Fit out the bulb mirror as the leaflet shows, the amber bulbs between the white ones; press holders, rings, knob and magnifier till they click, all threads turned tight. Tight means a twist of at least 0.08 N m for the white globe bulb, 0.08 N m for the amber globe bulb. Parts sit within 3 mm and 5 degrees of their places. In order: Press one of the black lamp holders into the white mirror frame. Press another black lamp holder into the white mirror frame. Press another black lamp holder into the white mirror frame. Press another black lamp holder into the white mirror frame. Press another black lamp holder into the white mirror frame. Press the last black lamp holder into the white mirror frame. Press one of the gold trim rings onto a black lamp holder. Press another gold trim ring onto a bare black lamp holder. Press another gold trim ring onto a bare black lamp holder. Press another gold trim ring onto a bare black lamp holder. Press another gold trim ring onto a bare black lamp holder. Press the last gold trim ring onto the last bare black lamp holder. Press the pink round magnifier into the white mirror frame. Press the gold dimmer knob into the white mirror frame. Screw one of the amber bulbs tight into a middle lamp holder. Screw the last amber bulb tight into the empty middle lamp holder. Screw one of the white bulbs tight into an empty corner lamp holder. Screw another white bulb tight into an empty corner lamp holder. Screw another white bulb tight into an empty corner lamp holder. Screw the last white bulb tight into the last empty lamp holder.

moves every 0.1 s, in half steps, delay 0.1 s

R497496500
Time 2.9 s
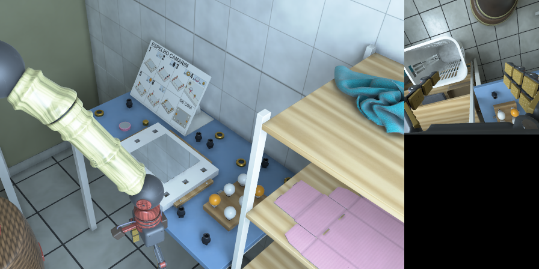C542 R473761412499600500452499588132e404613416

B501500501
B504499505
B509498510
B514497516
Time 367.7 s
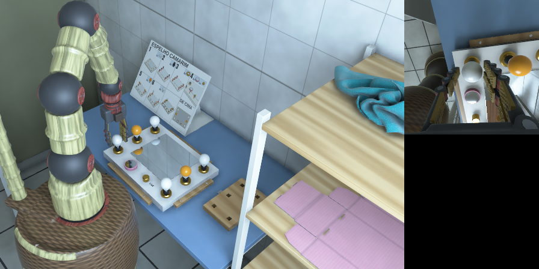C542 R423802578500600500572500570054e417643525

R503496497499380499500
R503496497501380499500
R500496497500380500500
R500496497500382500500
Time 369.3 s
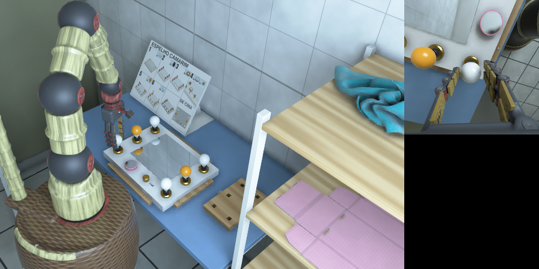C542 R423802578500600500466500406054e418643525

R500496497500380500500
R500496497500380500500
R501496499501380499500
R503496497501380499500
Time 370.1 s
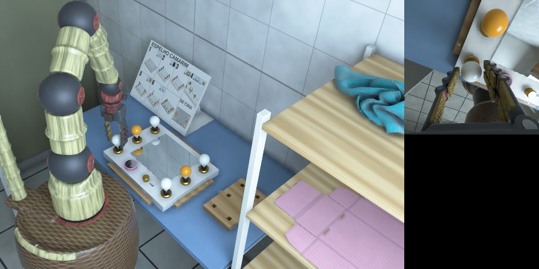C542 R423802578500600500594500467054e417643525

hold
R501498499500502500484
hold
hold
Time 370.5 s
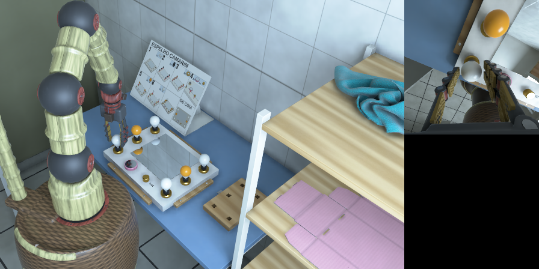C542 R423802578500600500594500467054e417643525

hold
hold
hold
R501496496500502500500
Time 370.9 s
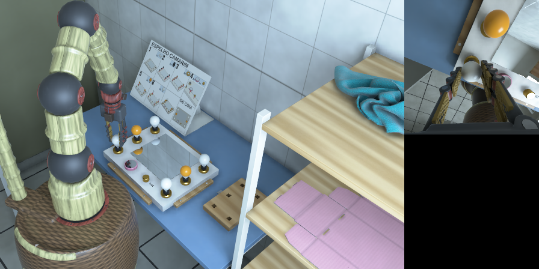C542 R423802578500600500594500467042e417643525

R501498496500538500500
R501498496501582501500
R501498496501606501500
R501498499500610500500
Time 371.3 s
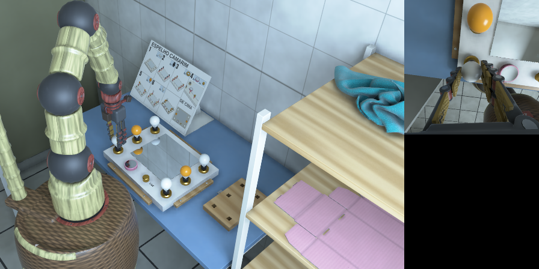C542 R423802578500600501574501433042e417643524

R501500499499610501500
R503500497499612501500
R501500496500612500500
R501500496500610500500
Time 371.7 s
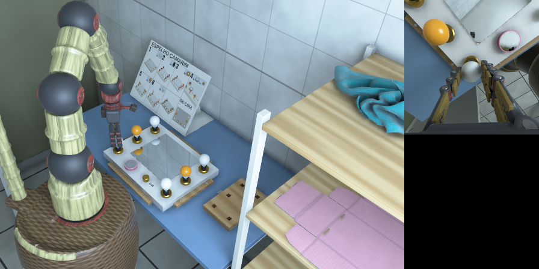C542 R423802578500600500490500401042e417643525

R501500496499610501500
R501500496499612501500
R501500496500612500500
R501500496501612501500
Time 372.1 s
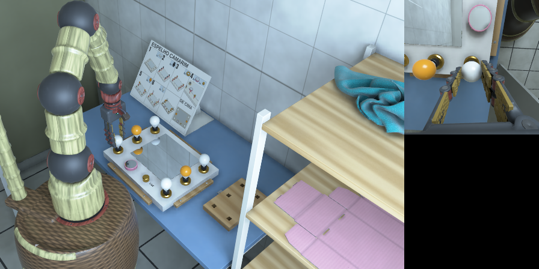C542 R423803578500600499426500433042e417643525

R501500496501612501500
R501500496499612501500
R500500494499610501500
R500500494500610500500
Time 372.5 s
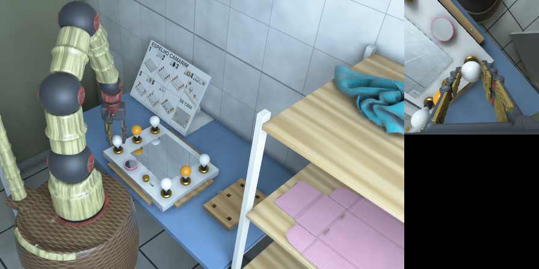C542 R423803578500600499402500520042e418643525

R500500494501612501500
R500500494501612501500
R500500494500612503500
R500500494499612501500
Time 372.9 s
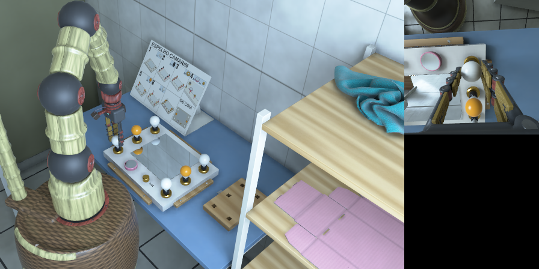C542 R423803578500600500441500580042e417643525

R500500497499610501500
R498500496500610500500
R498500496501612501500
R500500497501610501500
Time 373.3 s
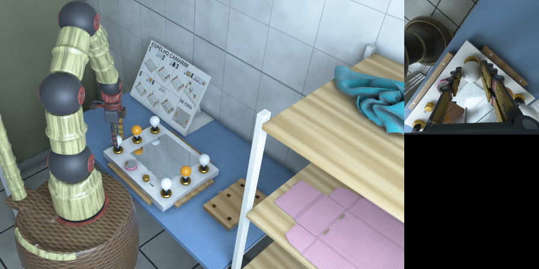C542 R423803578500600500520500598042e417643525

R500500497499592501500
R500500497499570501500
R500500497500560500500
R500500497501556501500
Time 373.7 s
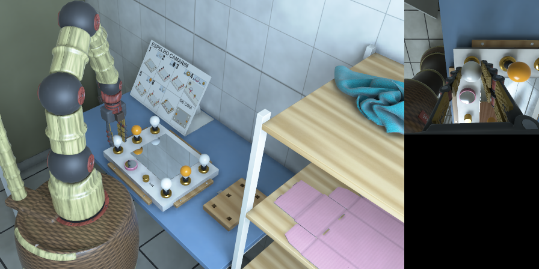C542 R423803578500600500574500567042e418643525

R500500497501538501500
R500498497500516500500
hold
hold
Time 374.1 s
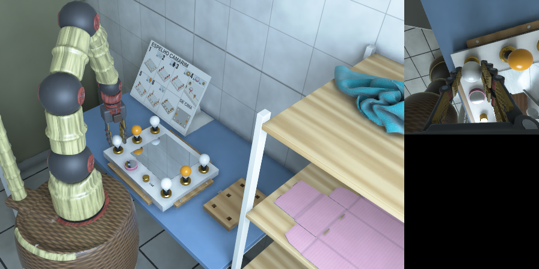C542 R423803578500600500587500550042e417643525

R501498496500502500522
hold
hold
hold
R501496499
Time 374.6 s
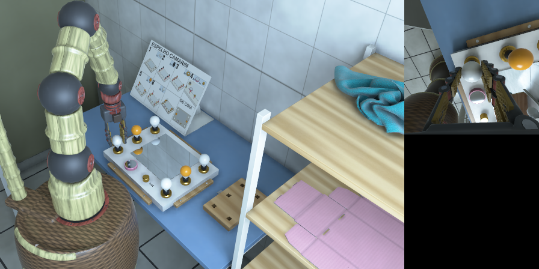C542 R423803577500600500587500549047e417643525

hold
hold
hold
R501488499500476500500
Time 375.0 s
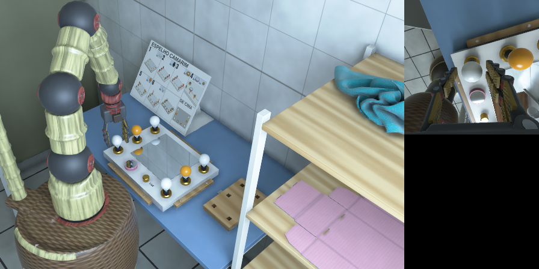C542 R423803578500600500587500549064e417643525

R501478499500452500500
R501470499501442501500
R501466496500442500500
R501466496500444500500
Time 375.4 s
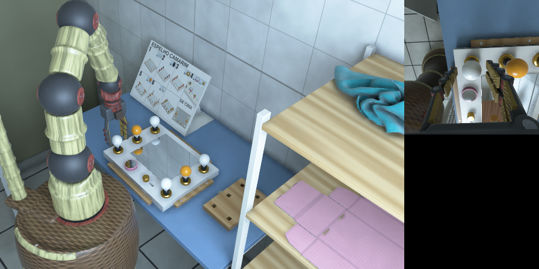C542 R423800578500600500570500572064e417641523

R501464499500444500500
R507460495500444500500
R514456491500444500500
R521450486500444500500
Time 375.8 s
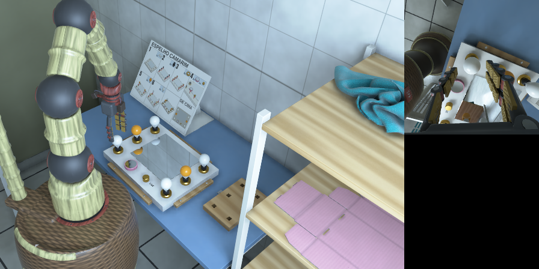C542 R423792577500600500534500594064e417637517

R525448485499444499500
R525450485499444499500
R522454485499442499500
R519460488500442500500
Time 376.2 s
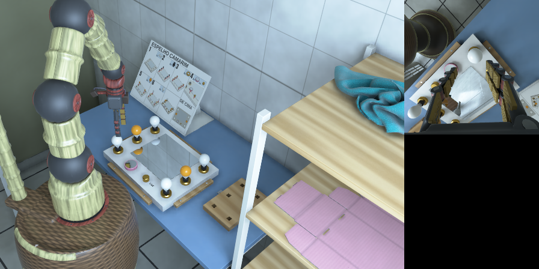C542 R428781574500600500486500599064e418631507

R515468489500444500500
R514476491499444499500
R511482494499448499500
R506488497500468500500
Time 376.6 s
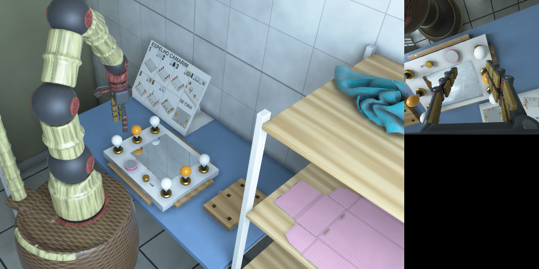C542 R431775573499600500451500587064e418629503

R503494497500488500500
hold
hold
hold
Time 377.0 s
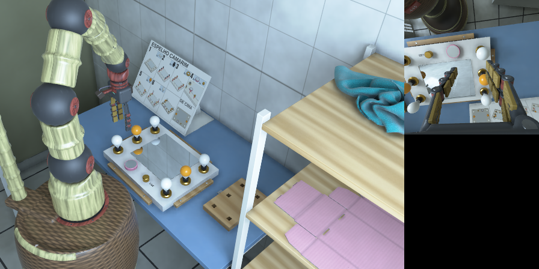C542 R432774573499600500438500579064e418629502

hold
hold
hold
hold
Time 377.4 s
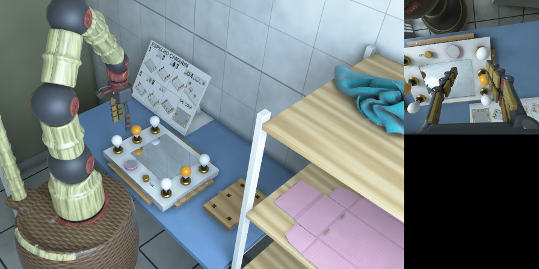C542 R432774573499600500438500579064e418629502

hold
hold
hold
hold
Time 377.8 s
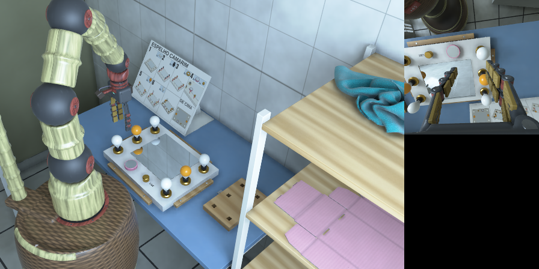C542 R432774573499600500438500579064e418629502

done
